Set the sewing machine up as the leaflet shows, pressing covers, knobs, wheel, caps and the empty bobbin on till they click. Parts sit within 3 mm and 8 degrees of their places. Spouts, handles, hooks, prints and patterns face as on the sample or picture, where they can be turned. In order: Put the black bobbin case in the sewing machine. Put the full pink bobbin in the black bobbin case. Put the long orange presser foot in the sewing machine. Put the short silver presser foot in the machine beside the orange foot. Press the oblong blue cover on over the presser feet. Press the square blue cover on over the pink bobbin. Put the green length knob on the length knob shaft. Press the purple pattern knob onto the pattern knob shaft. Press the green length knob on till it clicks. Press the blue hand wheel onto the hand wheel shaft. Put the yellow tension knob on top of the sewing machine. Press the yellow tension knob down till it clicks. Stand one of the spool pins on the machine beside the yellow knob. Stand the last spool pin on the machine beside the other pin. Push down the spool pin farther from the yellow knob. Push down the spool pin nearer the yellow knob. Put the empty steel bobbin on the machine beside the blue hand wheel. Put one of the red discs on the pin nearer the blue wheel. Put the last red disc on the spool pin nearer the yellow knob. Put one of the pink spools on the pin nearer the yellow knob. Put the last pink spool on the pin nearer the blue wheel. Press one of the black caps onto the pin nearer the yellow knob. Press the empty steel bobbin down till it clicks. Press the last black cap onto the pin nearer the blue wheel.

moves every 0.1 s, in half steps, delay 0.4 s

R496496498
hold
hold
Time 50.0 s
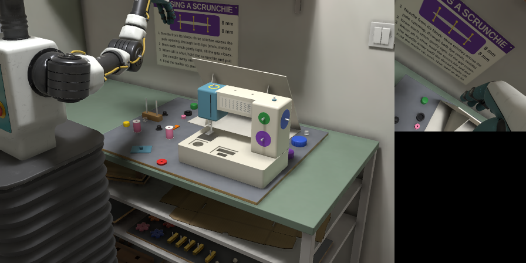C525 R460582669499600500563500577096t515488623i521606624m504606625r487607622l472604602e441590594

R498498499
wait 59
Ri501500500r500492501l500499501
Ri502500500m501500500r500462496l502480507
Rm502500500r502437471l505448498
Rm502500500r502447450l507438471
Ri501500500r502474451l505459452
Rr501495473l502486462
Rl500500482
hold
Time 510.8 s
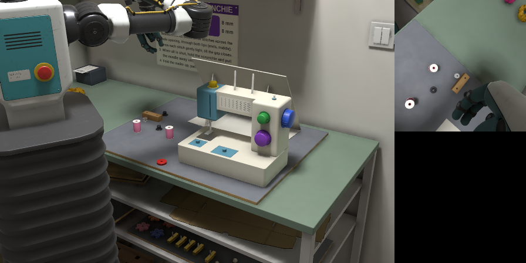C525 R461601660554580475434559547030t515524624i523569625m506570625r490540566l479539559e496565600

R492514507500498504500
R486534516502496510500
R480560528503494517500
R477578536503494521500
R472592540506494525500
R472598540508494526500
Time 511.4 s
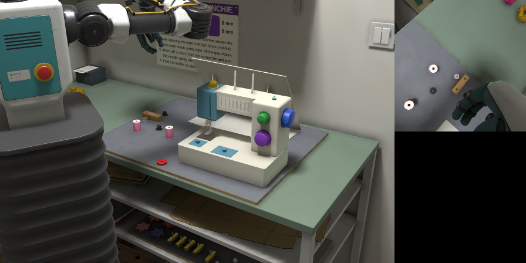C525 R460603661553581476433558546030t515524624i523569625m506570625r490540566l479539559e496566600

R473600538510492527500
R472602536510492527500
R473604534511494527500
R472604531511496527500
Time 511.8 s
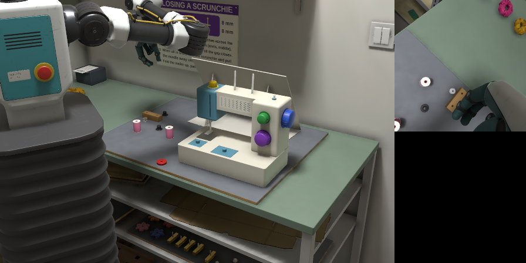C525 R456618668542589480424546545030t515524624i523569625m506570625r490540566l479539559e493579601

R474602528511496527500
R473604525511496527500
R474600523514496526500
R474594519513498524500
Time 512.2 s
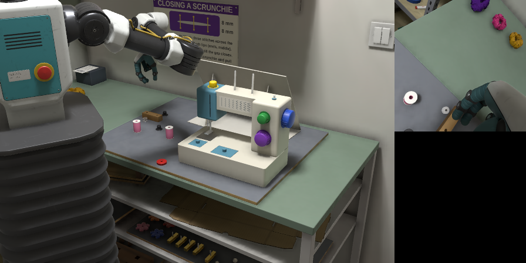C525 R450641676524596488414526544030t515524624i523569625m506570625r490540566l479539559e486597599

R478574514513500519500
R482554509509500513500
R489526504506500507500
hold
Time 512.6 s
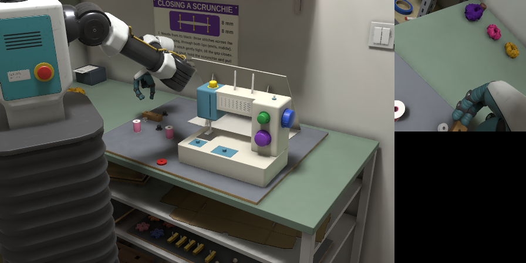C525 R445659680508600495410510543030t515524624i523569625m506570625r490540566l479539559e480606597

hold
hold
hold
hold
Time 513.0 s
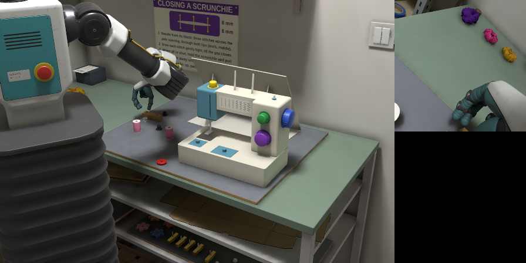C525 R442669682500600500410500543030t515524624i523569625m506570625r490540566l479539559e475613596

hold
hold
hold
hold
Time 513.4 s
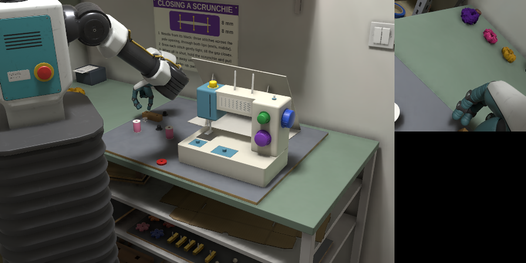C525 R442669682500600500410500543030t515524624i523569625m506570625r490540566l479539559e475613596

hold
hold
hold
hold
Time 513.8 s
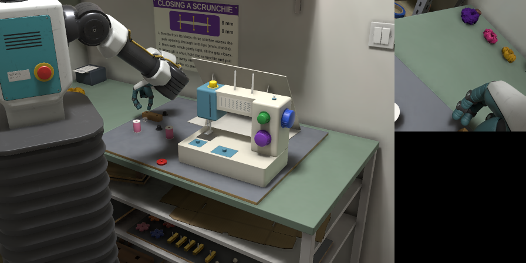C525 R442669682500600500410500543030t515524624i523569625m506570625r490540566l479539559e475613596

hold
hold
hold
hold
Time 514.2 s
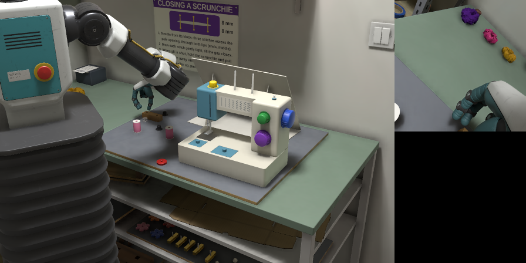C525 R442669682500600500410500543030t515524624i523569625m506570625r490540566l479539559e475613596

hold
hold
hold
hold
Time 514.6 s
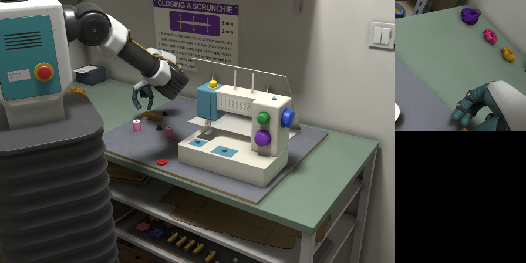C525 R442669682500600500410500543030t515524624i523569625m506570625r490540566l479539559e475613596

hold
hold
hold
hold
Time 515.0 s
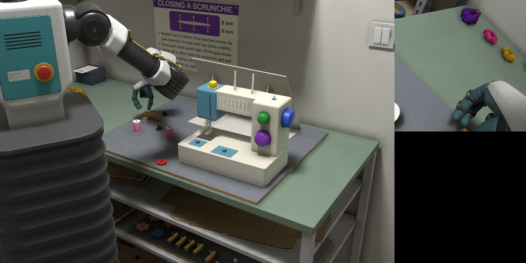C525 R442669682500600500410500543030t515524624i523569625m506570625r490540566l479539559e475613596

hold
hold
hold
hold
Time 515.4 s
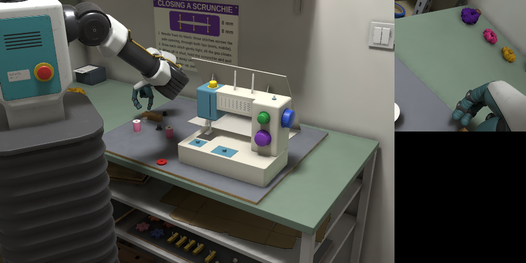C525 R442669682500600500410500543030t515524624i523569625m506570625r490540566l479539559e475613596

hold
hold
hold
R497510505
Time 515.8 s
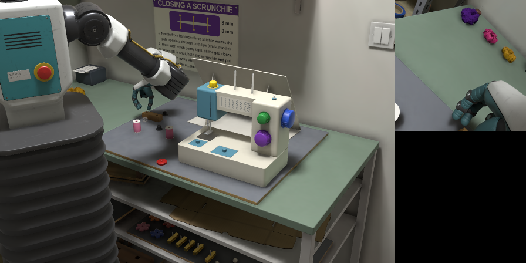C525 R442669682500600500410500543030t515524624i523569625m506570625r490540566l479539559e475613596

R497526512
R497540516
R497544516502500501500
R497538512
R497532505
